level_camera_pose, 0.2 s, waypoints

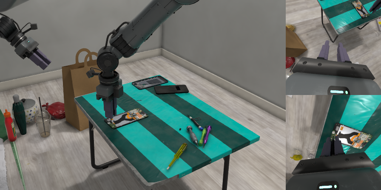R -112 584 959, 0 100 0, 45 0 89, 13. L -403 500 1214, 69 72 -5, -7 0 -100, 29. Base. Camera 637, 0 47 88, 100 0 0
R472646490500600500545500589013 L399625553569572495493500400029 B500500500

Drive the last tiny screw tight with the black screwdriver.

R472646490500600500545500589000
